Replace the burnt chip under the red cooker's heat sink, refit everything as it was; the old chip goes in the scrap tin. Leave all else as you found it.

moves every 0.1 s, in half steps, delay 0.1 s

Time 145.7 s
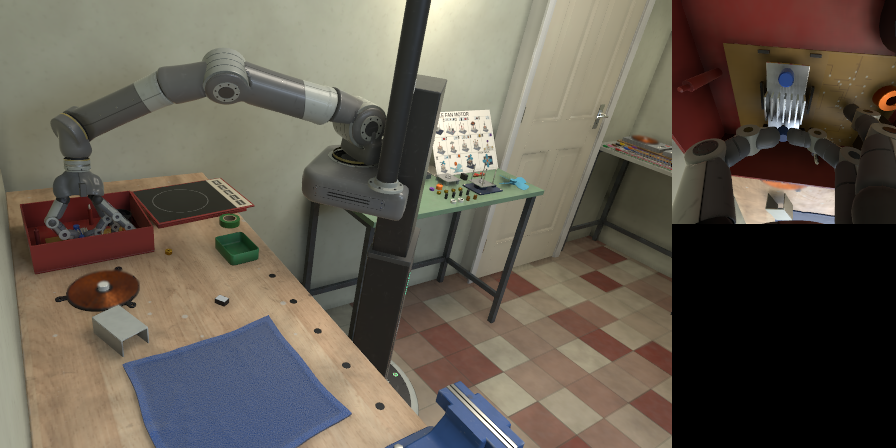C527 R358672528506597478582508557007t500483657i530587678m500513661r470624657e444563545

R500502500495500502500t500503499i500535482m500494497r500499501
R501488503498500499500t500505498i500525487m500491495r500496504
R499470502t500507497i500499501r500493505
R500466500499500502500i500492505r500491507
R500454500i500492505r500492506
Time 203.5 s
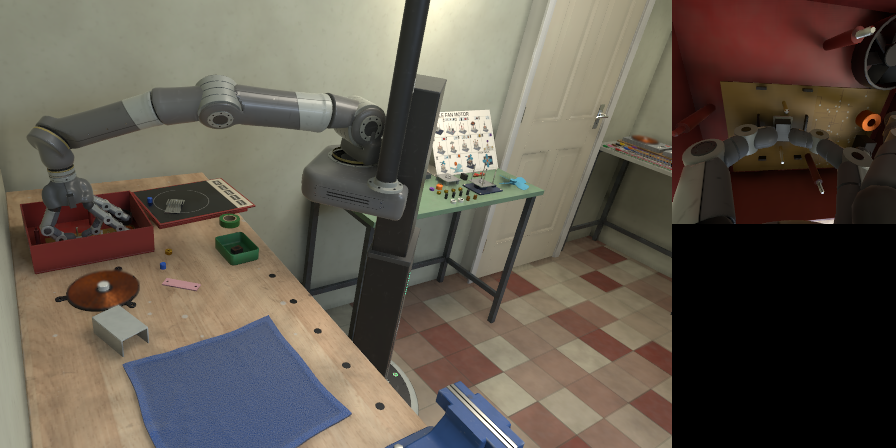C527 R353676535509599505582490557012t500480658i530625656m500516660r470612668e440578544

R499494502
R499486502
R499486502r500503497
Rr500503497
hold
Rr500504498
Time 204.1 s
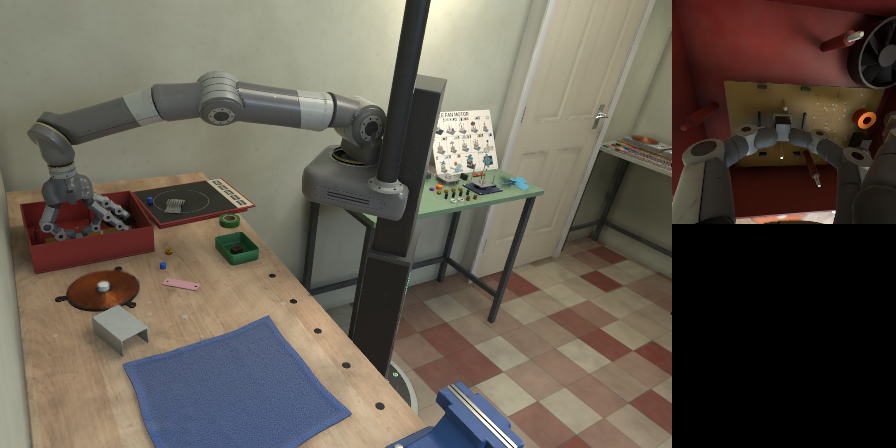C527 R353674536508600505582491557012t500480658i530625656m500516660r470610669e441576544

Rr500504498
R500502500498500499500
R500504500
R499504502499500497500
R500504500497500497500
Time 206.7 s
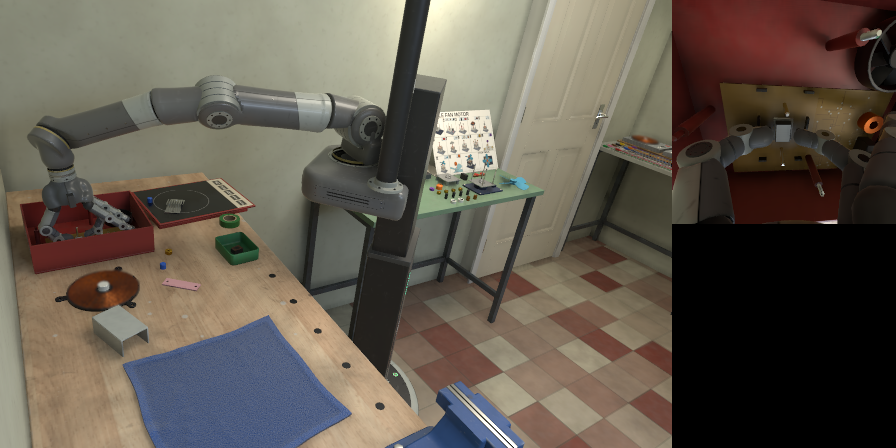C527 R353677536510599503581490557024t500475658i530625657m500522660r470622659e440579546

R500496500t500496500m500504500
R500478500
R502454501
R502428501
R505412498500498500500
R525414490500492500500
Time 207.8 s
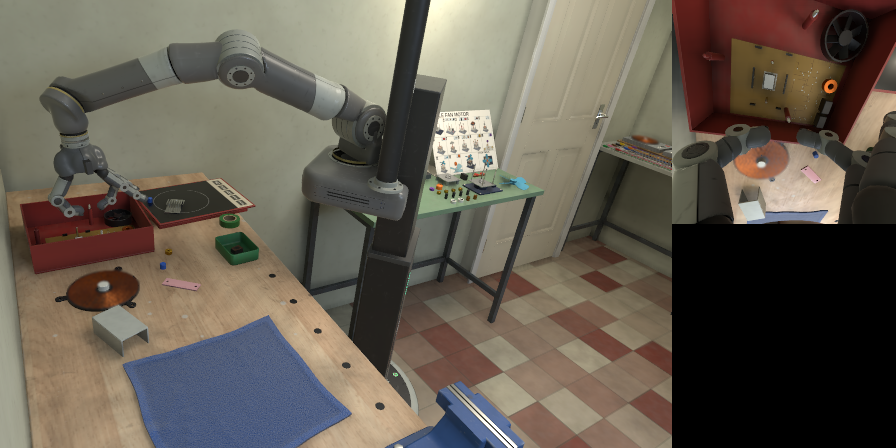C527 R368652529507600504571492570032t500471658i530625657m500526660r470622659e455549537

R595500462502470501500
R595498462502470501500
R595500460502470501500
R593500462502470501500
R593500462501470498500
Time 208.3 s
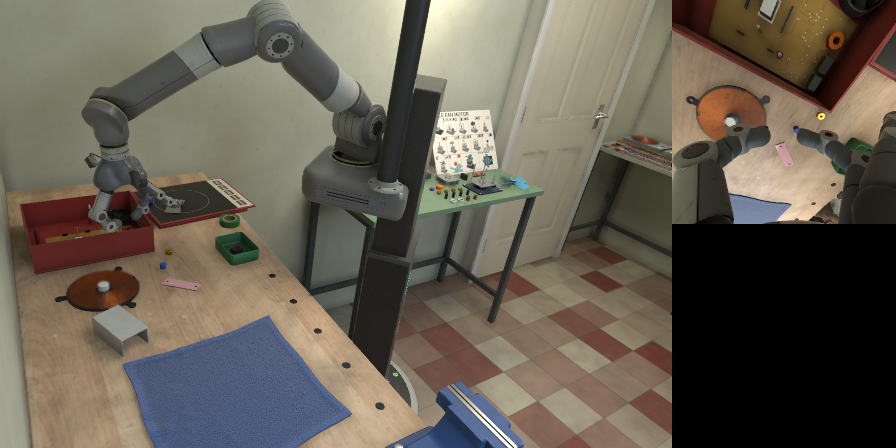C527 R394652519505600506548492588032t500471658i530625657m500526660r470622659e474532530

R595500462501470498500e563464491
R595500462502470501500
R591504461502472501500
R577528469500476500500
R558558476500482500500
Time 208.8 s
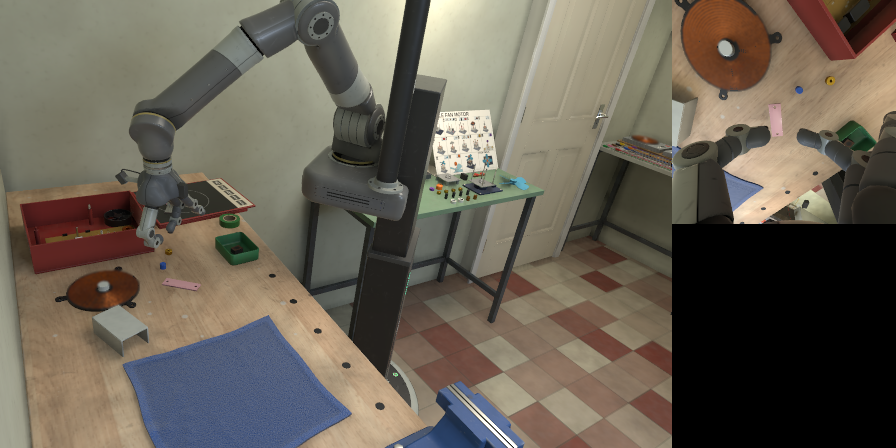C527 R420652508502600508521492598032t500471658i530625657m500526660r470622659e491521528

R531578486
R510582495500498500500
R499568502
R499544502498500499500
R499520502
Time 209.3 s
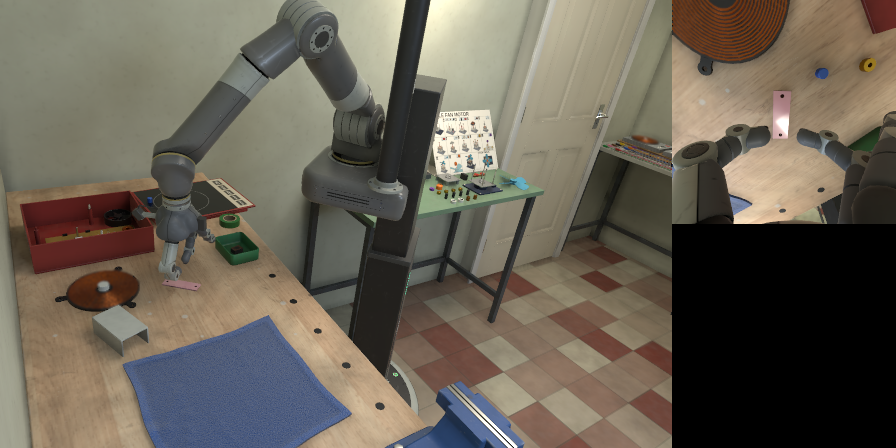C527 R428671504501600508512492599032t500471658i530625657m500526660r470622659e489529522

hold
hold
hold
R502520501
R502538501
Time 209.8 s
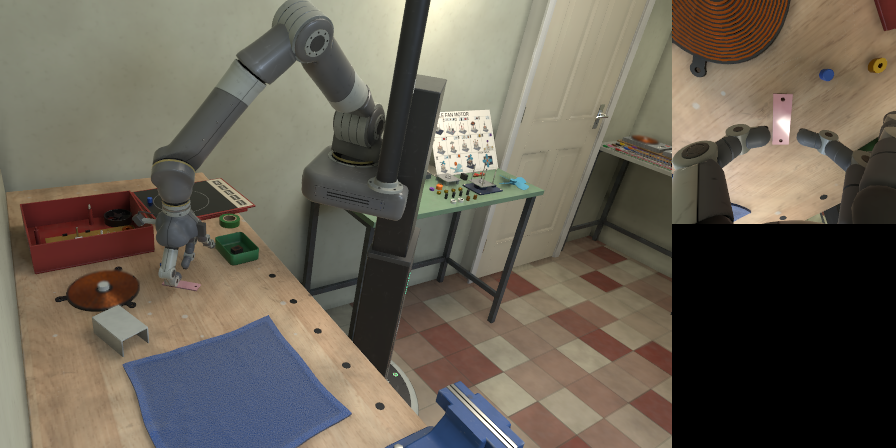C527 R428674505501600507512492599032t500471658i530625657m500526660r470622659e488530521

R499538502
R497526501
R500514500
R502504501
hold
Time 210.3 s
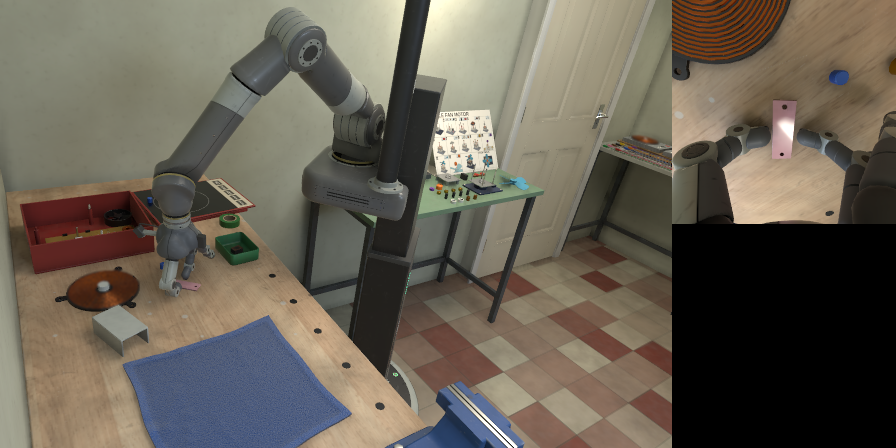C527 R428681505501600507512492599031t500472658i530625657m500526660r470622659e485535519

hold
Rt500506501m500495500r500503498
hold
Rm500495500
Rt500504500m500495500
Rm500495500
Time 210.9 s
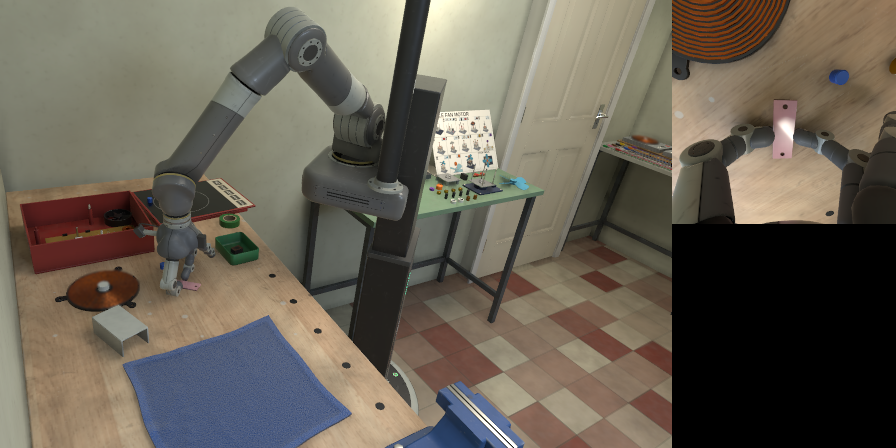C527 R428682505501600507512493599021t500477658i530625657m500521660r470624657e485535519

Rt500498500m500499499
Rt500500499i500498502m500495497r500498502
Rt500502498i500494505m500492495r500493506
Rt500504498i500493506m500490495
Ri500492506r500492506
Rt500506498i500492506r500492506
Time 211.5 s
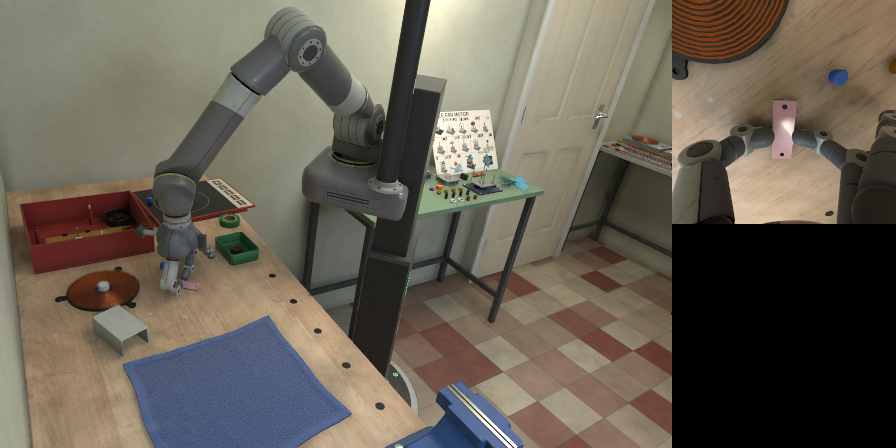C527 R428682505501600507512493599020t500476657i530621660m500520660r470621660e485535519

Ri500492506r500492506
Ri500492505r500492505
Ri500506496r500506495
Ri500506496r500506496
Rt500505498
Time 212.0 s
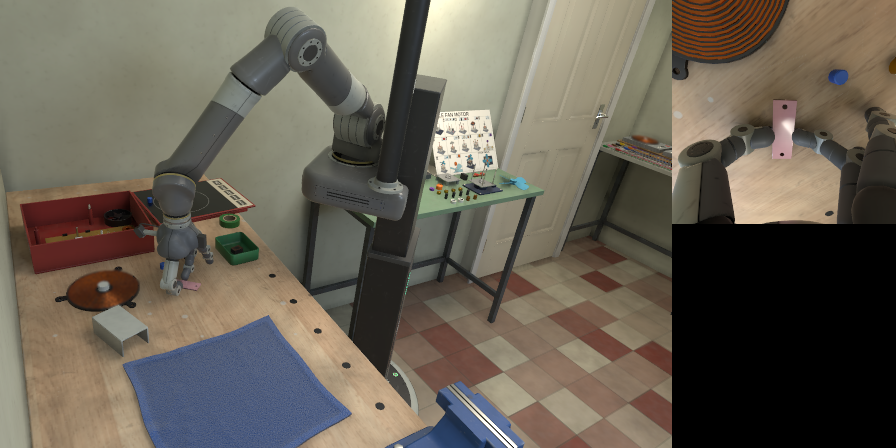C527 R428682505501600507512493599020t500476657i530610668m500520660r470609669e485535519

Ri500502498r500506495
Ri500502498r500506495
Ri500502498
Ri500503498r500505495
hold
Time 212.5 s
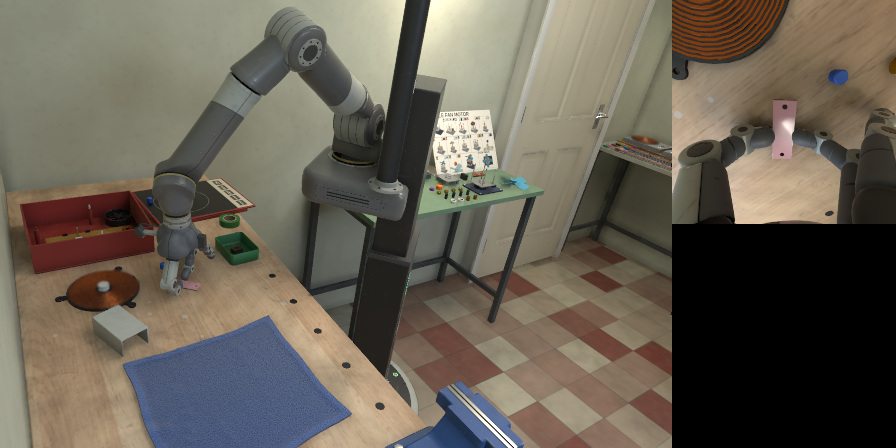C527 R428682505501600507512493599020t500476657i530615665m500520660r470622659e485535519

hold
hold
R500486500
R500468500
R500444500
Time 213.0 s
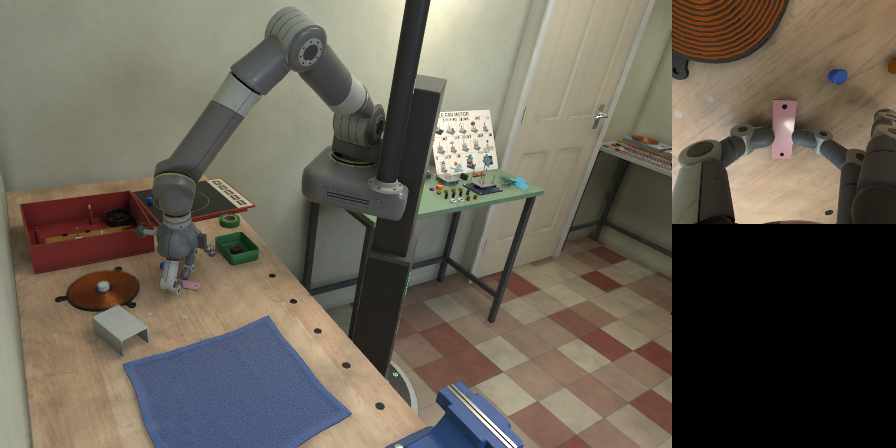C527 R428681505501600507512492599020t500476658i530618663m500520660r470624656e485534519

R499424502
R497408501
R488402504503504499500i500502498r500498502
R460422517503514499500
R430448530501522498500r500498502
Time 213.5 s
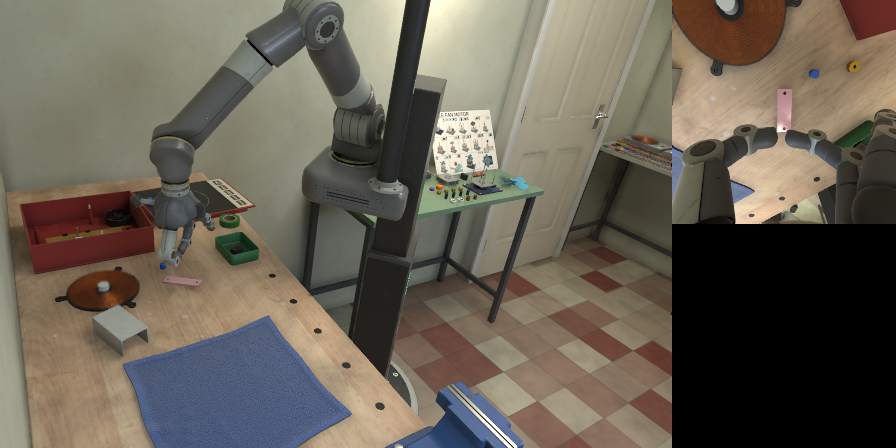C527 R427662505501600507513493599008t500480656i530618663m500511656r470625656e493522526

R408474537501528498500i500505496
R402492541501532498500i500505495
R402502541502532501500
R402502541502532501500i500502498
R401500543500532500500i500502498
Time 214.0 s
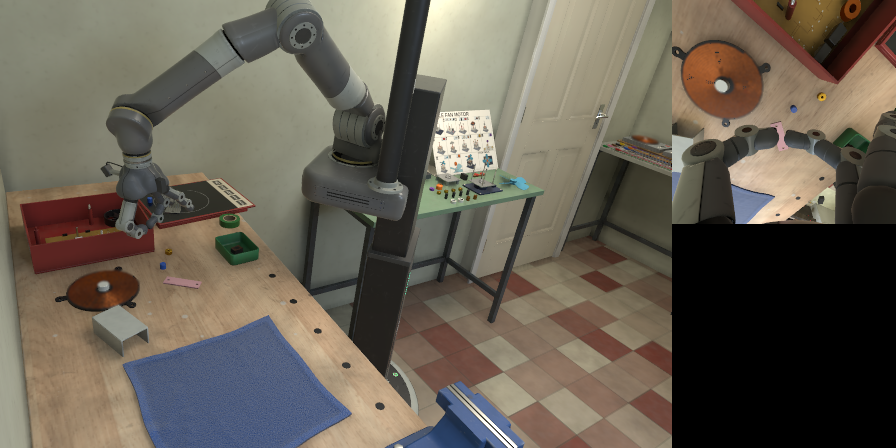C527 R403652515504600508539491592006t500482656i530622659m500510656r470622658e481528528

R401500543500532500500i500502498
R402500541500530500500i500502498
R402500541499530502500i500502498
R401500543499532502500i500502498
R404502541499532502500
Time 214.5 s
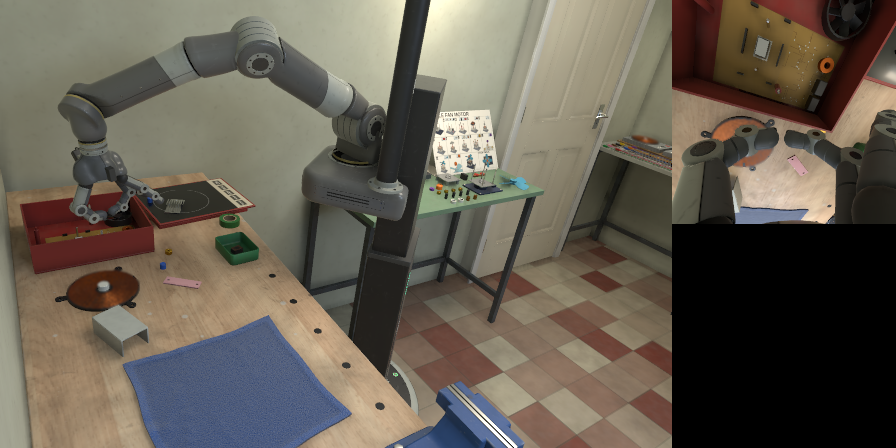C527 R376652526507599508565490575006t500482656i530620661m500510656r470622658e461544532

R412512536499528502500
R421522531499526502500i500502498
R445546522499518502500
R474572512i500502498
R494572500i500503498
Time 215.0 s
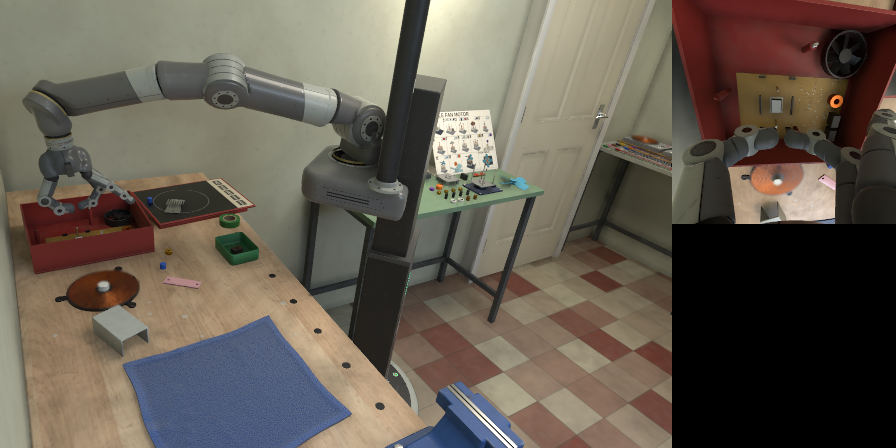C527 R354657536509599506582489556006t500482656i530617664m500510656r470622658e443567543

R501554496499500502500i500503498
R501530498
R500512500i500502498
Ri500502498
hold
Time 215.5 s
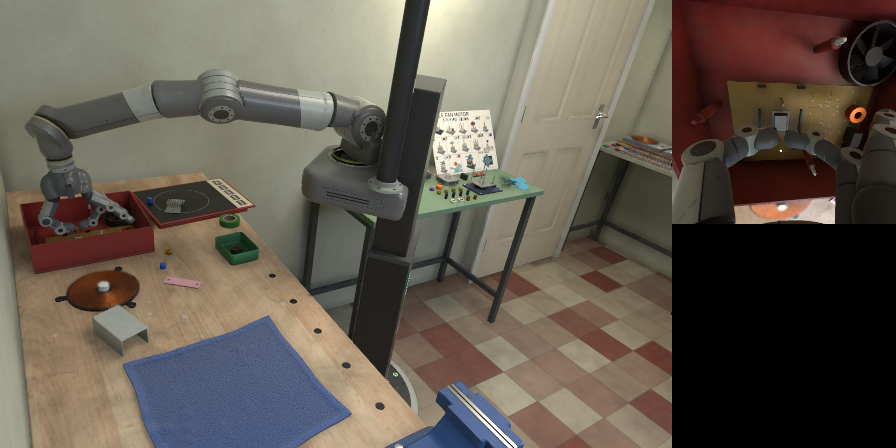C527 R353670536509599506582489556006t500482656i530618663m500510656r470622658e441575544

Rt500498502i500507494m500508504r500502499
R500484500t500490502i500509492m500516504
R500460500t500490502m500515504
R510436497500496500500i500505496
R524420492500492500500i500504496
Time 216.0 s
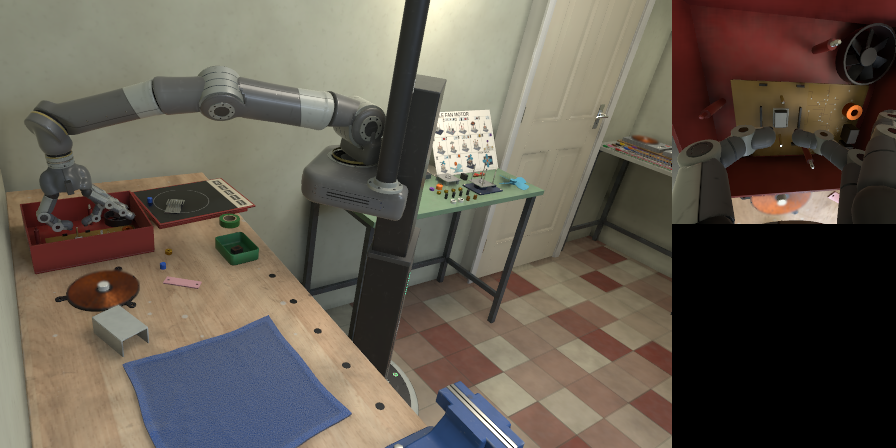C527 R353667536509599506582490556019t500477657i530621660m500520659r470625657e442572544

R549432482500484500500i500503497
R574462472500476500500i500501499
R590484465501470498500
R597494463501468498500
R598498464500466500500
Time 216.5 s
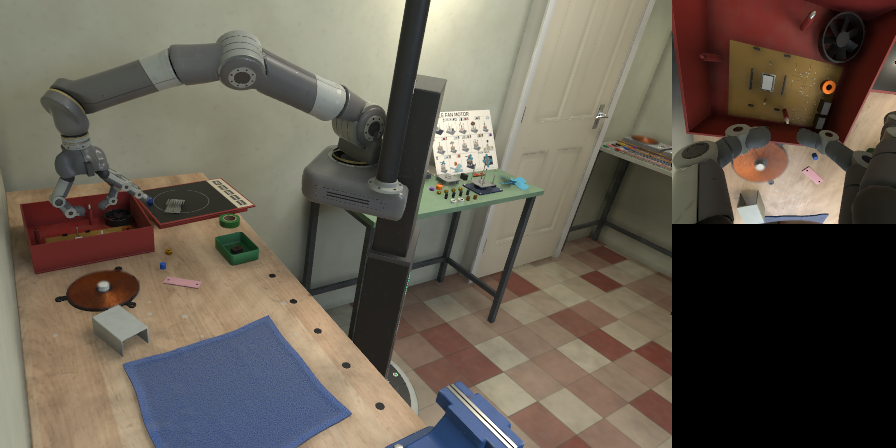C527 R366652531507600506573491568032t500471658i530625657m500526660r470625657e456549535

R598500464500466500500
R598500464503468499500
R599500462503468499500
R597498463501466498500
R597498463501468498500
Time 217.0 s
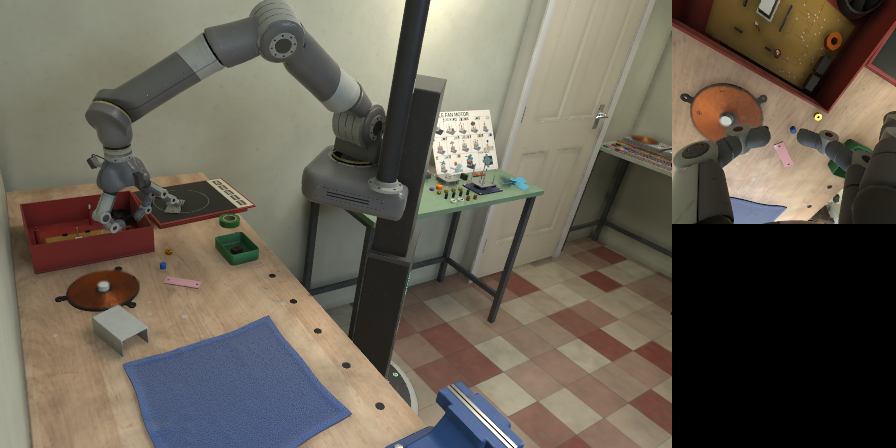C527 R396652519504600508545491589032t500471658i530625657m500526660r470624657e476531529

R597500463501468498500
R597502463500468500500
R589518467500470500500
R574542472501476498500
R547568481501484498500
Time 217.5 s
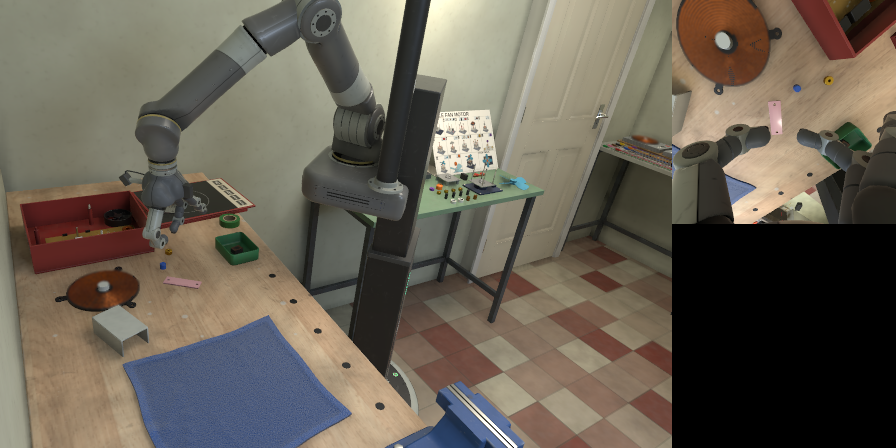C527 R422653509501600509515491598032t500471658i530625657m500526660r470624657e492520529

R517584494
R502578501
R499556502498500499500
R500530500
hold
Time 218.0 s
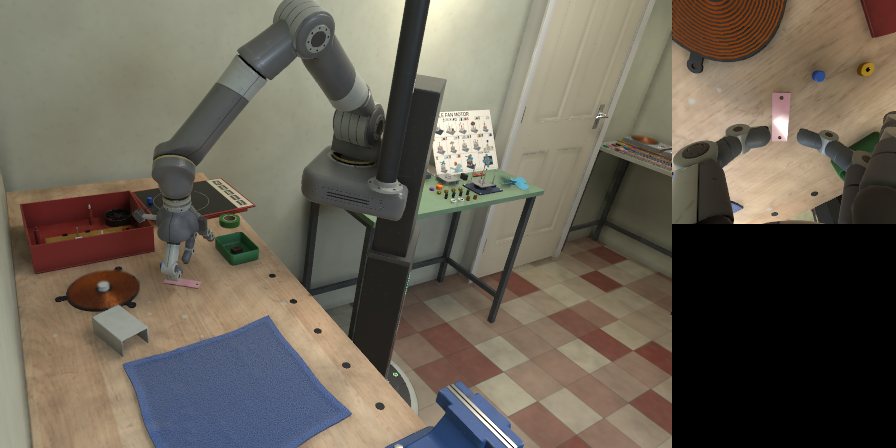C527 R428673507501600509508491599032t500471658i530625657m500526660r470624657e488529523

R499500502
hold
hold
R500512500
R500530500499500502500
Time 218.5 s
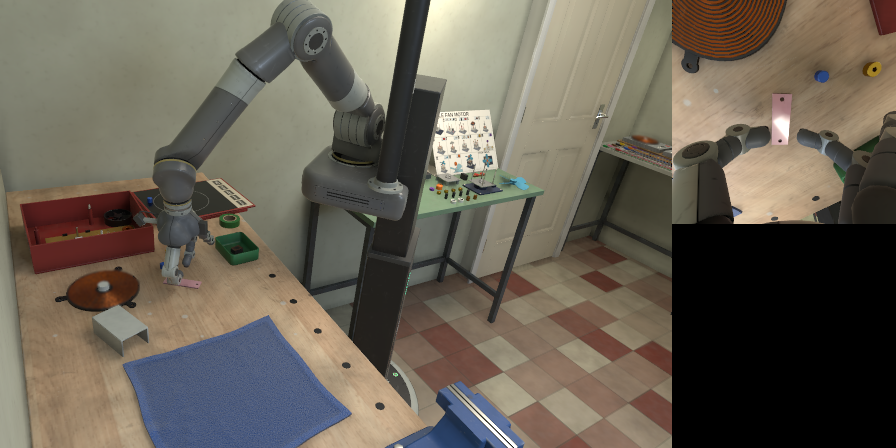C527 R428674507501600509508491599032t500471658i530625657m500526660r470624657e487529522

R499538502
R499532502
R500518500
R502506501
R502502501
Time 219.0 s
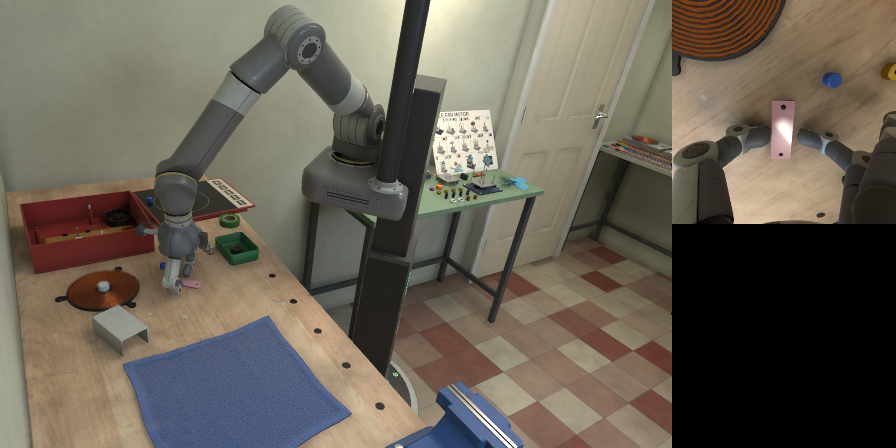C527 R428682507501600508508492599031t500472657i530625657m500526660r470624657e484534520

hold
Rt500500501m500499500
Rt500504501m500495500
hold
Rt500504501m500495500
Rt500503501m500495500
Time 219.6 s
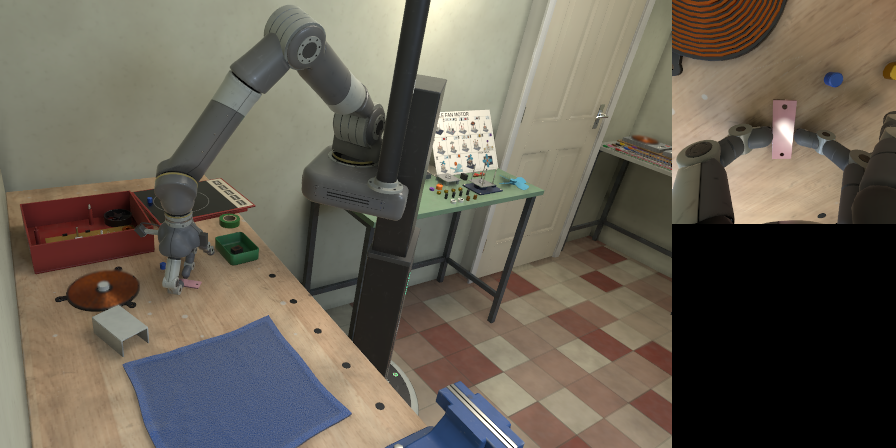C527 R428682507500600508508492599024t500475657i530625657m500522660r470624657e484534520

Rt500503500m500495500
Rt500503500m500495500
Rt500500499i500499501m500497498
Rt500502498i500495504m500494496r500497503
Rt500504497i500493506m500490494r500493506
Ri500493506r500492506
Rt500506498i500492506m500489495r500492506
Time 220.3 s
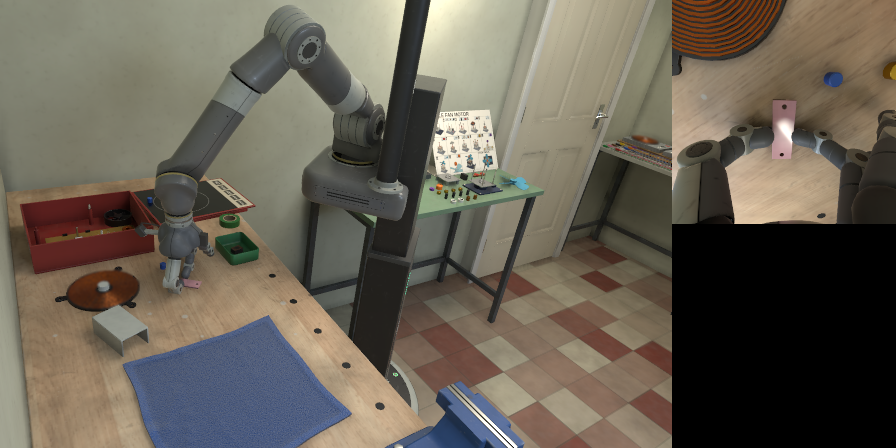C527 R428682507500600508508492599020t500476657i530621660m500519660r470622660e484534520

Ri500492506r500492506
Ri500492506r500492505
Ri500492505r500492505
Ri500497502r500497502
Ri500506496r500506496
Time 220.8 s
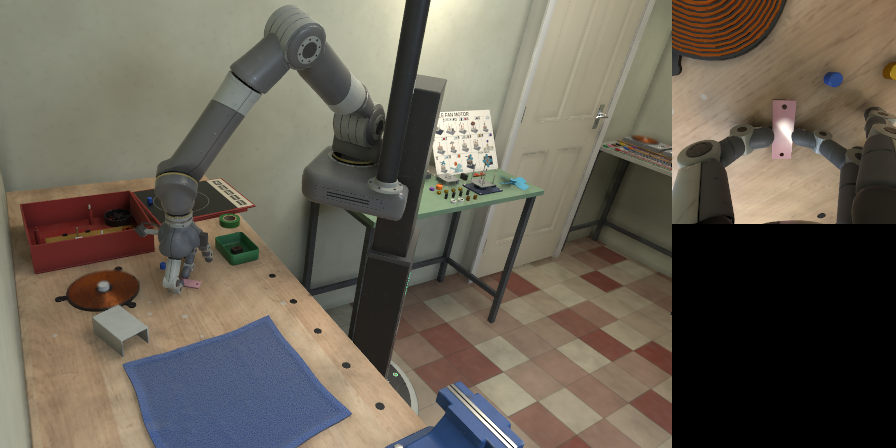C527 R428682507500600508508492599020t500476657i530608670m500519660r470608669e484534520

Ri500506496r500506496
Ri500506496r500506496
Rr500506496
Ri500504497r500506495
Rr500506495
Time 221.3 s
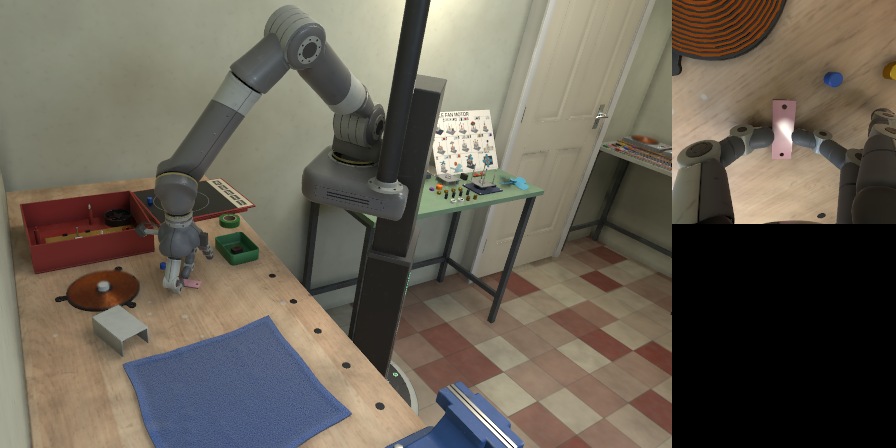C527 R428682507500600508508492599020t500476657i530616665m500519660r470616664e484534520

Ri500502498r500505496
hold
hold
R499490502
R499474502
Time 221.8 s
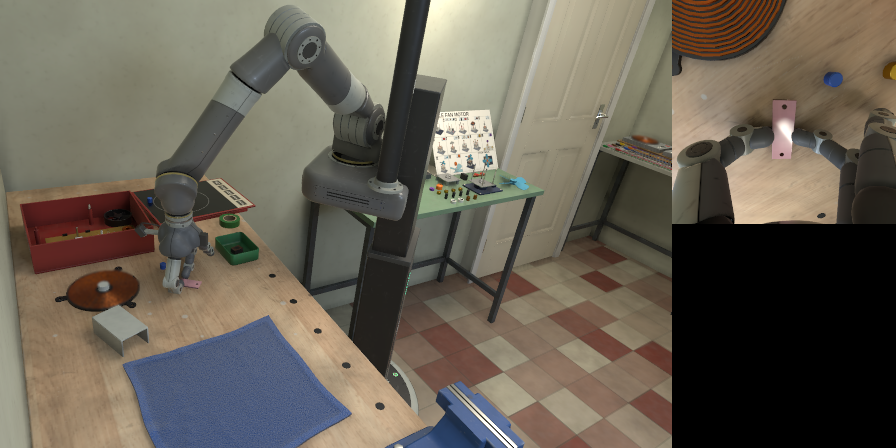C527 R428681507500600508508492599020t500476657i530614666m500519660r470623659e484534520

R500456500
R502446501
R500450500
R500462500
R500480500
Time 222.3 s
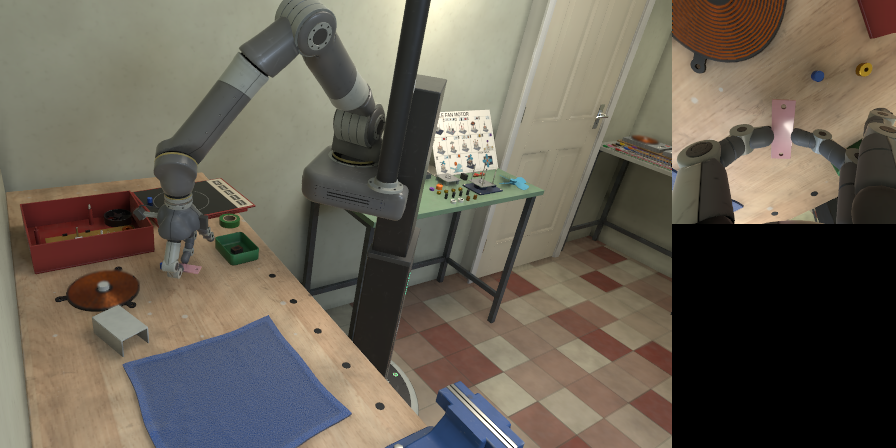C527 R428671507500600508508492599020t500475658i530614666m500519660r470623659e489527524

R500494500
hold
hold
R500478500
R497454501500502500500
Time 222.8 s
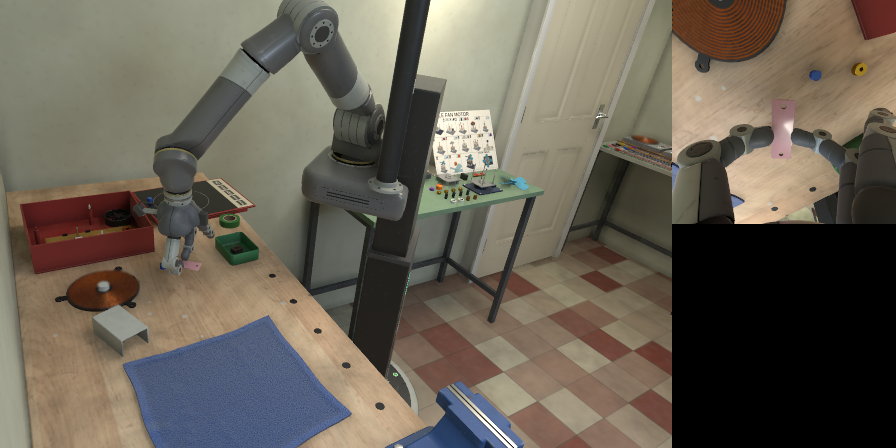C527 R428668507501600508508492599020t500475658i530614666m500519660r470623659e490526524

R485434507500506500500
R467428514500512500500
R439448522500520500500
R418476532501528498500
R406494536501532498500
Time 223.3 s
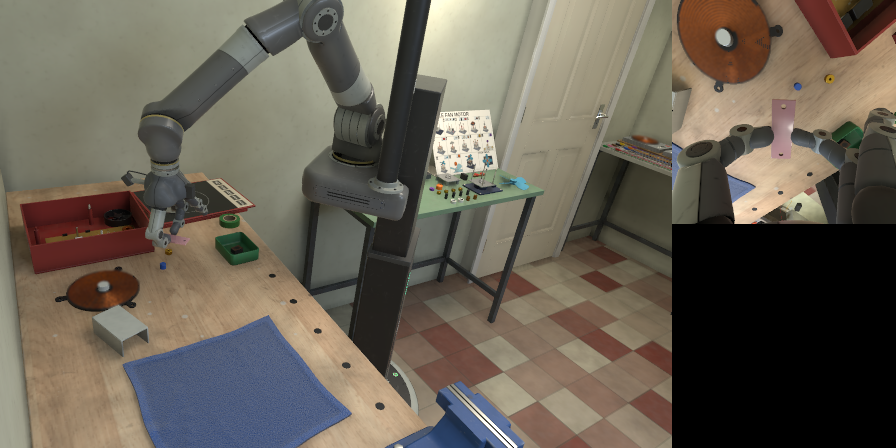C527 R418652511501600508520492598020t500475658i530614666m500519660r470623659e491520529

R405498538500532500500
R408500537500530500500
R408500537500530500500
R406500536501532503500
R406500536501532503500
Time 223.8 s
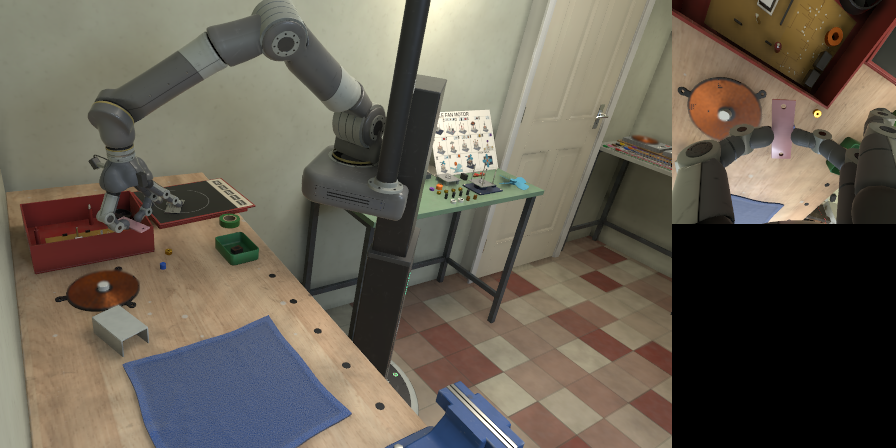C527 R392652521505600508549491587020t500475658i530614666m500519660r470622659e475532529

R408500537499532502500
R405500538499532502500
R405500538499532502500
R408504537499530502500
R416518533499528502500
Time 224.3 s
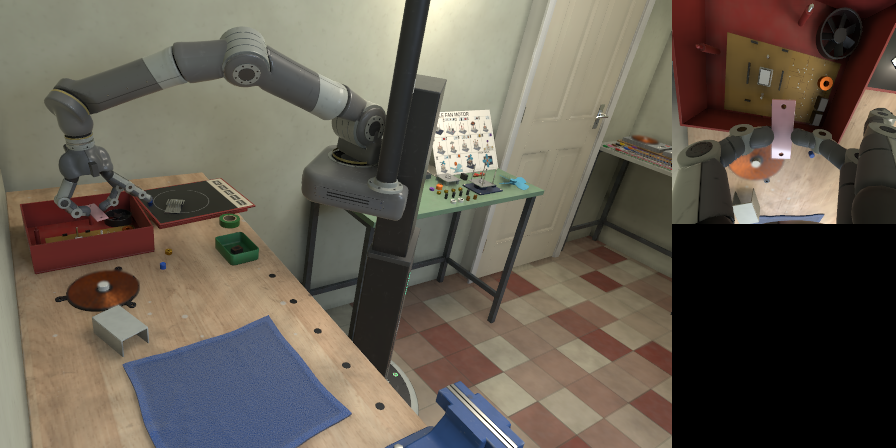C527 R366652531507600507573490567020t500475658i530614666m500519660r470623659e456549534

R426536528499524502500
R456558516499514502500
R485572505
R499562497499500502500
R500542500
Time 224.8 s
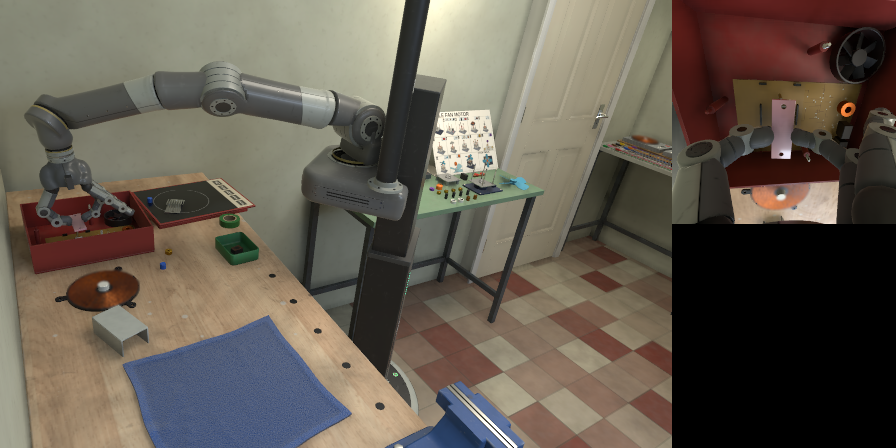C527 R353666536508599506582490556020t500475658i530614666m500519660r470622659e443570543

R500522500
hold
hold
hold
R500506500
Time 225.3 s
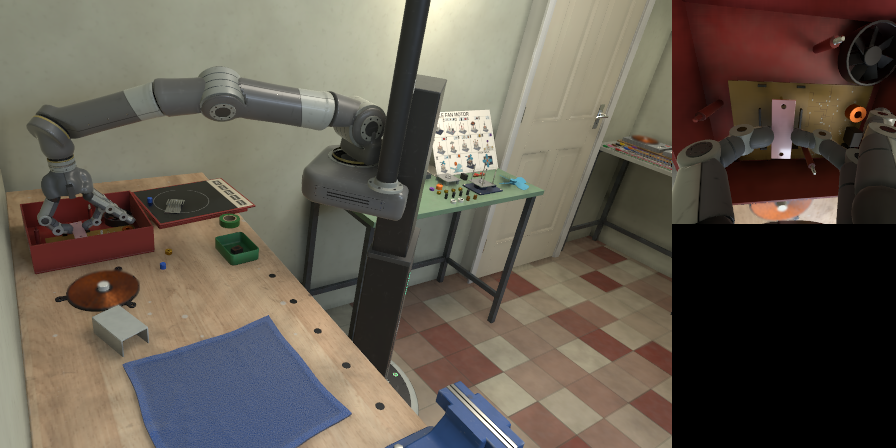C527 R353670536507600506583490556020t500475658i530614666m500519660r470622659e442573543

R500514500
R500518500498500499500
R500518500
R500518500
R500516500
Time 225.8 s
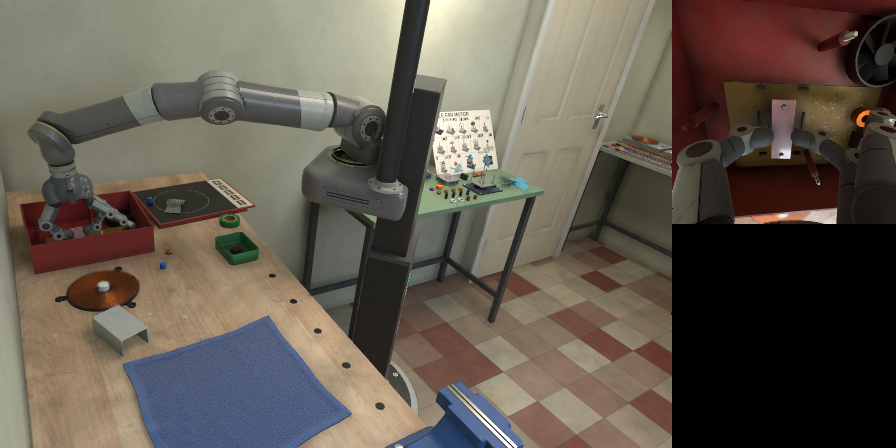C527 R353674536508600505582490556020t500475658i530614666m500519660r470622659e441575543

R500510500
hold
hold
Rt500503499i500501499m500495498r500501499
Rt500500499i500501500m500499500r500499500
Rt500498500m500502500r500500501
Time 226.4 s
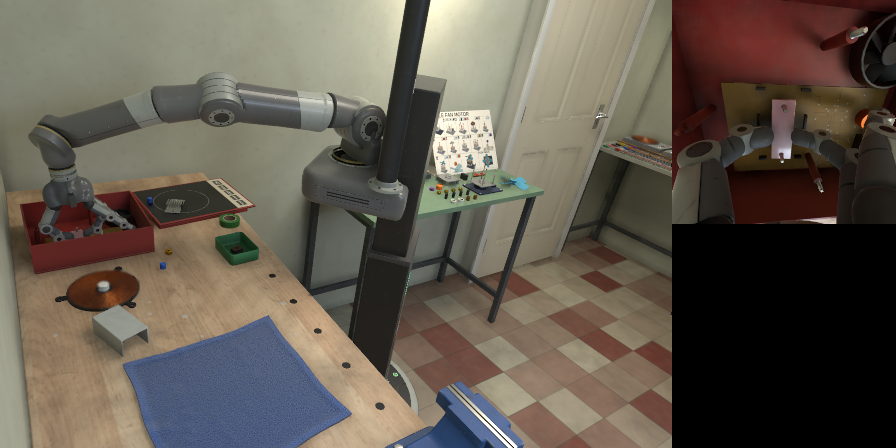C527 R353676536508600505582491556020t500475658i530614666m500519660r470623659e441576543

Rt500497500i500502499m500503500
Rt500495500i500500501m500505500
Rt500496500i500505496m500507500r500501499
Rt500498500i500507494r500504496
Ri500509492
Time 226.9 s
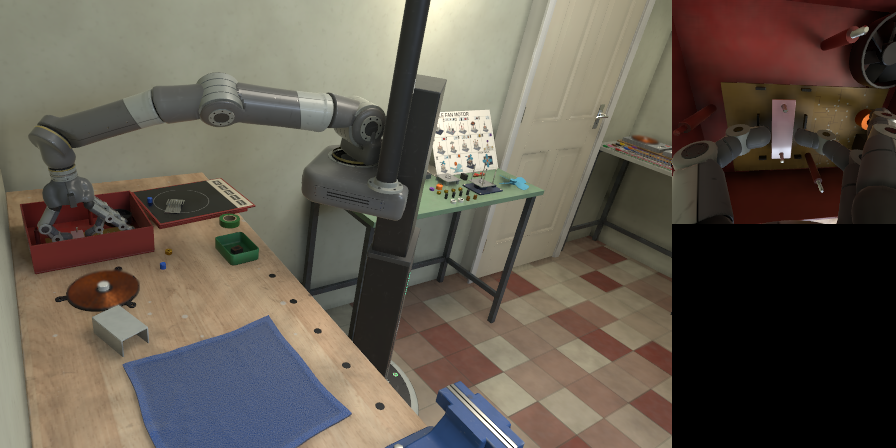C527 R353676536508600505582491556028t500472658i530614666m500523660r470619662e441576543

Ri500507494r500505496
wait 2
Rr500504496
hold
Rr500503497
Rr500504496
R500488500t500492501m500508500
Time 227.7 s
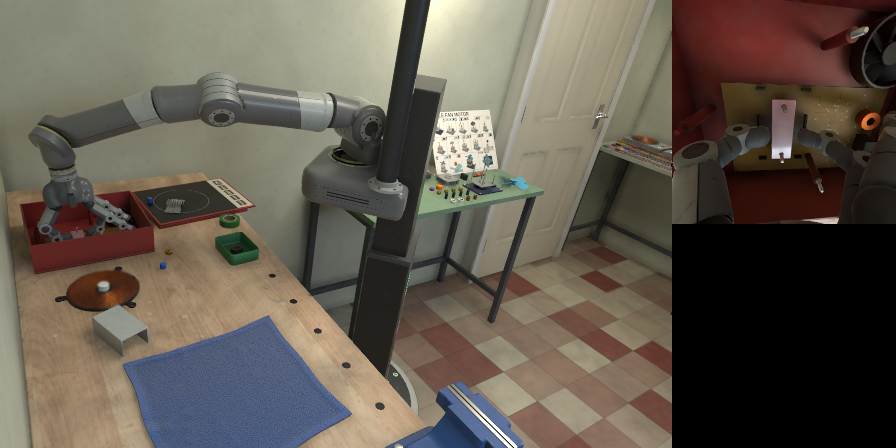C527 R353676536508600505582491556033t500471658i530624657m500527660r470622660e441576543

R500466500
R502440501
R503418503
R511412517500504500500
R524422539500508500500
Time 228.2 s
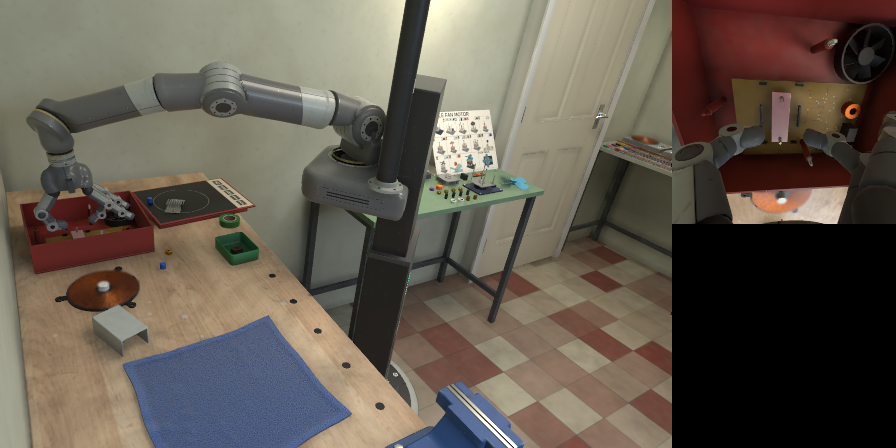C527 R353666536507600505582491556047t500464659i530624657m500534661r470622660e443569543

R539446561500512500500
R551474576499516502500
R555494584499520502500e535436498
R556500585500520500500
R556500585500518500500
